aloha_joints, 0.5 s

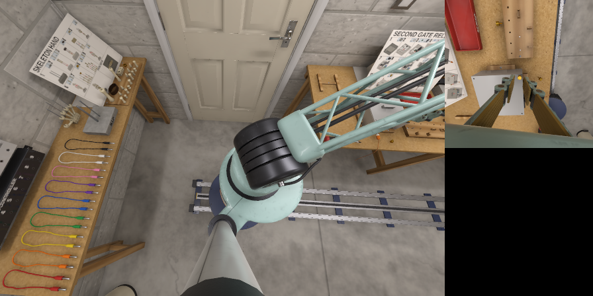R joints 117 56 76 6 52 -152, -361 -824 952, 11 4 -99, -51 86 -2, 26. Torso joints 224. Base. Head -45 69. Camera 20 170 1627, 26 -26 -93, -71 -71 0
[2.045, 0.984, 1.334, 0.105, 0.915, -2.645, 0.15, 0.224, 0.000, 0.000, 0.000, -0.787, 1.199]

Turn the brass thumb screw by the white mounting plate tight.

[2.011, 0.957, 1.429, -0.005, 0.756, -2.897, 0.15, 0.224, 0.000, 0.000, 0.000, -0.787, 1.199]
